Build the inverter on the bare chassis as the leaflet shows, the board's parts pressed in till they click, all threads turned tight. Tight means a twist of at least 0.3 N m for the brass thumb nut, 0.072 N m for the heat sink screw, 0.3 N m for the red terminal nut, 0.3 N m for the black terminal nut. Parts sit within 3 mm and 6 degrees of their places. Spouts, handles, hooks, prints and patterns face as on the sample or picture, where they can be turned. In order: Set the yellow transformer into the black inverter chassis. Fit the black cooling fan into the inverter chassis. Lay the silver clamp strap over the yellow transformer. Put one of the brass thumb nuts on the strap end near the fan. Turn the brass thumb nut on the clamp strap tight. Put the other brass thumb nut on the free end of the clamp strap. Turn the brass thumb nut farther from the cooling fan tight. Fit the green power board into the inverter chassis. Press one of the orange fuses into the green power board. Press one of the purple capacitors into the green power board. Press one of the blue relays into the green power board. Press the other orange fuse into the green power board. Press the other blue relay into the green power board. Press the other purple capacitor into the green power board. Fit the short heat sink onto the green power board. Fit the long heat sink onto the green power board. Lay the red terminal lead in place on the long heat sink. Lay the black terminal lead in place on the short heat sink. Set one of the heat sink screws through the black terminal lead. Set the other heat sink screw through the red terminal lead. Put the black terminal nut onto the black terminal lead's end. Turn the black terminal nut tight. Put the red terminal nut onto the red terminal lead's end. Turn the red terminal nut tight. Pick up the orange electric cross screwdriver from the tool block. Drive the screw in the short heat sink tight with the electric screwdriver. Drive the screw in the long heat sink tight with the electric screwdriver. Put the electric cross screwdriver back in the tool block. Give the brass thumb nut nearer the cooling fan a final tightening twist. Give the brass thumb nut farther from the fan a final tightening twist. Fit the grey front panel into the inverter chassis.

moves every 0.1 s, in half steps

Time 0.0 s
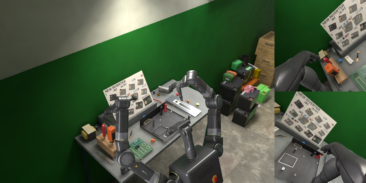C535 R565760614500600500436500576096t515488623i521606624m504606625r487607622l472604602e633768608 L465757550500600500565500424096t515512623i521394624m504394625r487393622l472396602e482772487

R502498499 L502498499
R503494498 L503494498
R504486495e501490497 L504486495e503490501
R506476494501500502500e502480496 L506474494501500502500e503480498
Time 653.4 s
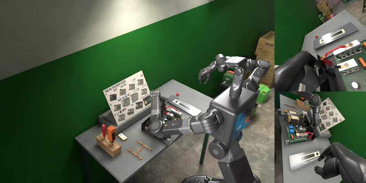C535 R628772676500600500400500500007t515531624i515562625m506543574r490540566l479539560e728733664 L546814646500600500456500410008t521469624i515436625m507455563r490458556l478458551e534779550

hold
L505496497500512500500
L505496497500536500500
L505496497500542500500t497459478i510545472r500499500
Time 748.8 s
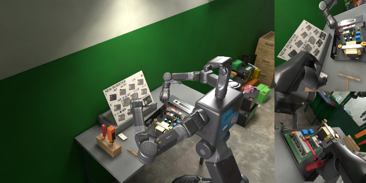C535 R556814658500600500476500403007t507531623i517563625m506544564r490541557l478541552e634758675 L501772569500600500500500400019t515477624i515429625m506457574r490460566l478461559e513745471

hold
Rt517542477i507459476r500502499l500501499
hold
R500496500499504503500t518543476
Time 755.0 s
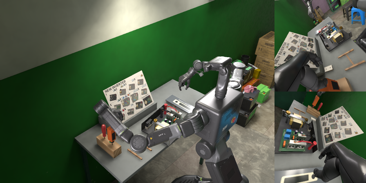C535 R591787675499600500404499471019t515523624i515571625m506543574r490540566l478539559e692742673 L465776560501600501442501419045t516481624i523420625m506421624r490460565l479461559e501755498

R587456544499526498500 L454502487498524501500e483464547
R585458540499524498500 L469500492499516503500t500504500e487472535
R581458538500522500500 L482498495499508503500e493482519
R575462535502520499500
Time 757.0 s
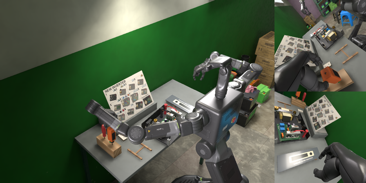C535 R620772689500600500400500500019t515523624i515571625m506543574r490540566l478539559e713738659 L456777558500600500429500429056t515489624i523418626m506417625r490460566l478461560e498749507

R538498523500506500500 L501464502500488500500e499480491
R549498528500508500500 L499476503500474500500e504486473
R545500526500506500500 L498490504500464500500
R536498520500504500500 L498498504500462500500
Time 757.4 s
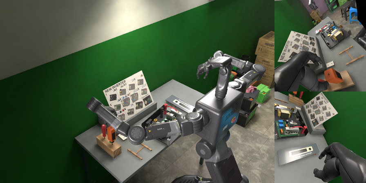C535 R630772695500600500400500504019t515523624i515571625m506543574r490540566l478539559e717737655 L455771559500600500442500418056t515489624i523418626m506417625r490460566l478461560e498747503

R522498512 L495500503500464500500
L495500503501464502500
L496502505501462502500
L495502503502462499500
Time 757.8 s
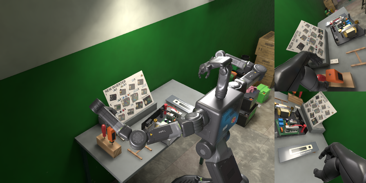C535 R633772697500600500400500505019t515523624i515571625m506543574r490540566l478539559e718737654 L454772560500600500467499406056t515489624i523418626m506417625r490460566l478461560e501748495

L497500502502464499500
L498500504500464500500
L496500505500462500500
L495500503500462500500
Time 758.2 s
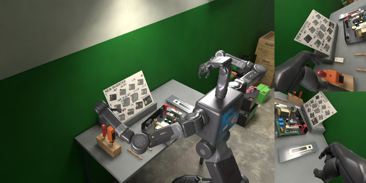C535 R632772696500600500400500505019t515523624i515571625m506543574r490540566l478539559e718737654 L453772561500600500494500400056t515489624i523418626m506417625r490460566l478461560e503748489

L495502503500462500500
L496502505501464502500
L496502505501464502500
L497502502500464500500
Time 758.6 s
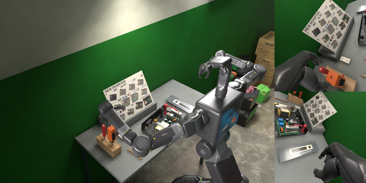C535 R632772696500600500400500505019t515523624i515571625m506543574r490540566l478539559e718737654 L452772562500600500522500403056t515489624i523418626m506417625r490460566l478461560e505748484

L496500505500462500500
L496502505500462500500
L496502505500464500500
L495502503500462500500
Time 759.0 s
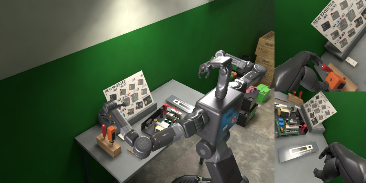C535 R632772696500600500400500505019t515523624i515571625m506543574r490540566l478539559e718737654 L452773562500600500545500411056t515489624i523418626m506417625r490460566l478461560e506747482

L496502505500462500500
L496502505500464500500
L496500505500464500500
L496500505500462500500
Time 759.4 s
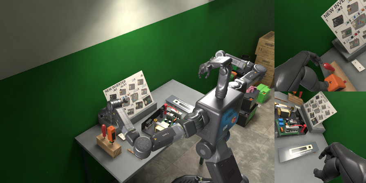C535 R632772696500600500400500505019t515523624i515571625m506543574r490540566l478539559e718737654 L451773563500600500568500427056t515489624i523418626m506417625r490460566l478461560e506747482

L494502506500462500500
L494502506500464500500
L496502505500464500500
L495502503500462500500
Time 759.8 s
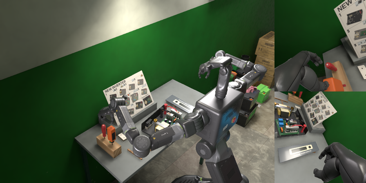C535 R632772697500600500400500505019t515523624i515571625m506543574r490540566l478539559e718737654 L450774564500600500587500452056t515489624i523418626m506417625r490460566l478461560e505748485

L496502505500462500500
L496500505500464500500
L496502505500464500500
L495502503500462500500
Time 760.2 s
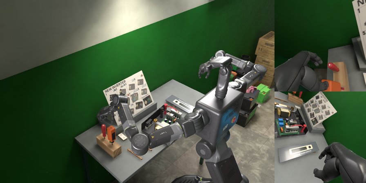C535 R633772697500600500400500505019t515523624i515571625m506543574r490540566l478539559e718737654 L449775565500600500597500477056t515489624i523418626m506417625r490460566l478461560e503750490

L496502505500462500500e487496532
L496500505500464500500
L495500503500464500500
L495502503500464500500
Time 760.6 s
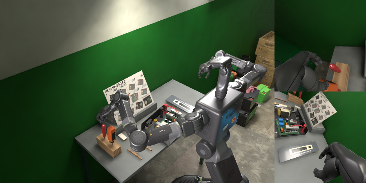C535 R633772697500600500400500505019t515523624i515571625m506543574r490540566l478539559e718737654 L448775566500600500600500502056t515489624i523418626m506417625r490460566l478461560e500750497

L496502505500462500500
L496502505499462498500
L496502505499464498500
L495502503500464500500e493500538
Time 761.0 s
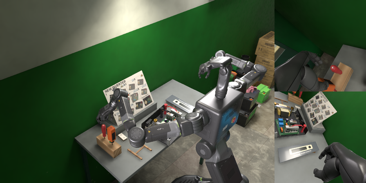C535 R632772697500600500400500505019t515523624i515571625m506543574r490540566l478539559e718737654 L447776568500600500594500533056t515489624i523418626m506417625r490460566l478461560e498751505

L497502502500464500500
L497502502498462501500
L495502503498464501500e493488538
L496502505500466500500e492468529
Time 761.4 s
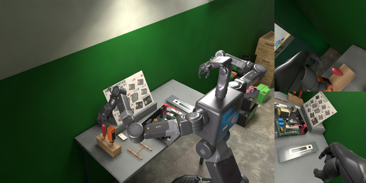C535 R632772697500600500400500505019t515523624i515571625m506543574r490540566l478539559e718737654 L446776568499600500582501557056t515489624i523418626m506417625r490460566l478461560e497750513

L497500502502470499500e494464520
L497500499500478500500e496472517
L497502499500488500500
hold
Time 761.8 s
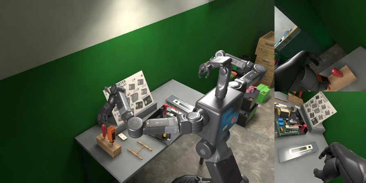C535 R632772697500600500400500505019t515523624i515571625m506543574r490540566l478539559e718737654 L446777569500600500571500570056t515489624i523418626m506417625r490460566l478461560e496745517

hold
L501498497500500500500
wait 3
R499498498 L499498498
hold
hold
R499498498
hold
B499500500
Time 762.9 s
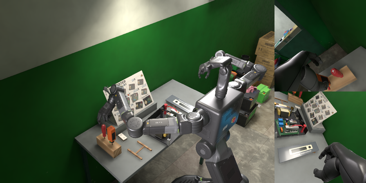C535 R632772697500600500400500505019t515523624i515571625m506543574r490540566l478539559e718737654 L445777569500600500571500571056t515489624i523418626m506417625r490460566l478461560e496745517

B491501500
B477502499
B466502499
B465502499
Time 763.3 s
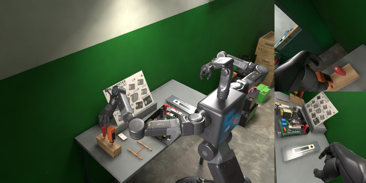C535 R637773691500600499400500505019t515523624i515571625m506543574r490540566l478539559e724737647 L450777564500600500571500571056t515489624i523418626m506417625r490460566l478461560e502745510

B474502499
hold
hold
hold
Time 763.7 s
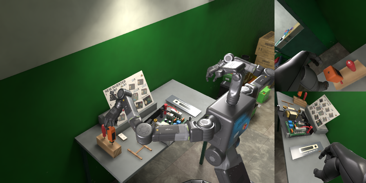C535 R644772684499600500400499506019t515523624i515571625m506543574r490540566l478539559e728737643 L456776557499600501571500570056t515489624i523418626m506417625r490460566l478461560e506745507

hold
hold
hold
hold
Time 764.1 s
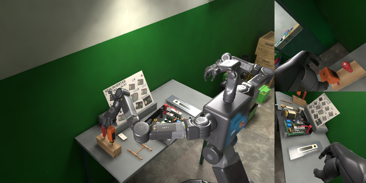C535 R642773686500600499400500506019t515523624i515571625m506543574r490540566l478539559e728737642 L455777559500600500571500570056t515489624i523418626m506417625r490460566l478461560e506745506

hold
hold
hold
L497502499
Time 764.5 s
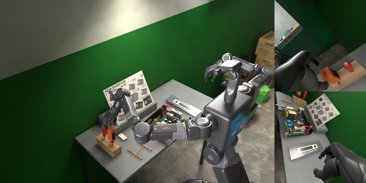C535 R643772685500600500400500506019t515523624i515571625m506543574r490540566l478539559e728737642 L455777558500600500571500570056t515489624i523418626m506417625r490460566l478461560e506745506

hold
L500500496
hold
hold
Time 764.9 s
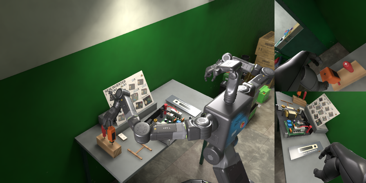C535 R643772685500600500400500506019t515523624i515571625m506543574r490540566l478539559e728737642 L455777558500600500571500570056t515489624i523418626m506417625r490460566l478461560e506745506

hold
L503518501497500499500
L503538501
L502548499
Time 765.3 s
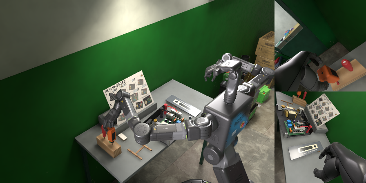C535 R643772685500600500400500506019t515523624i515571625m506543574r490540566l478539559e728737642 L455783559500600499571501570056t515489624i523418626m506417625r490460566l478461560e506747506

L501544497
L501540497
L501532497
L502518499
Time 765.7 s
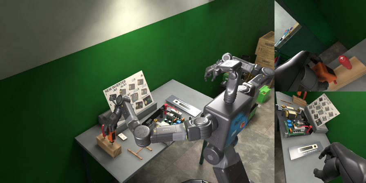C535 R642772685500600500400500506019t515523624i515571625m506543574r490540566l478539559e728737642 L455791558500600499571501570056t515489624i523418626m506417625r490460566l478461560e507751506

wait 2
L499498498
hold
L501498497
hold
L500498496
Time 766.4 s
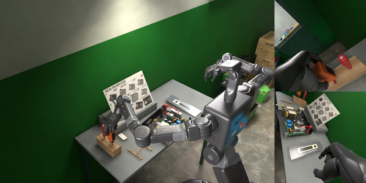C535 R642772685500600500400500506019t515523624i515571625m506543574r490540566l478539559e728737642 L456791558500600499571501570056t515489624i523418626m506417625r490460566l478461560e507751505

L501498497
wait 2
Lt500497500i500503500m500502501
Lt500495500i500505500m500505501
Lt500495500m500505500
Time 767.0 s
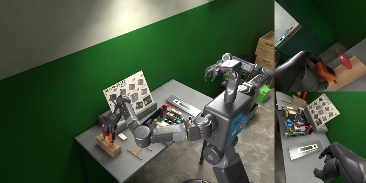C535 R642772685500600500400500506019t515523624i515571625m506543574r490540566l478539559e728737642 L456791558500600499571501570053t515487624i523420626m506418626r490460566l478461560e507751505

Lt500496500i500505500m500506500
Lt500496500i500506500m500506500
Lt500496500i500506500m500505500
Lt500496500i500503500m500506500
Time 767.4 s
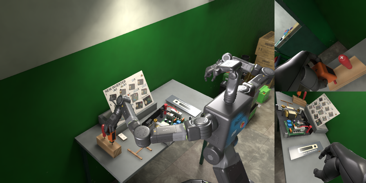C535 R642772685500600500400500506019t515523624i515571625m506543574r490540566l478539559e728737642 L456791558500600499571501570040t515482625i524427626m506426626r490460566l478461560e507751505

Lt500501500i500500499m500503500
Lt501483496i499510497m500508497r500500498l501500499
Lt503465489i498519495m500516494r500500497l501500497
Lt505453480i498525492m499522490
Lr500500497l501500497
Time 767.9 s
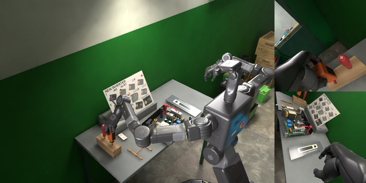C535 R642772685500600500400500506019t515523624i515571625m506543574r490540566l478539559e728737642 L456791558500600499571501570036t515480624i524429625m506429625r490460564l479461557e507751505

Lt505454480i497525492m499523490r500500497l501500497
Lr500500497
Lr500500497l500500498
L499494498r500500497l500500498
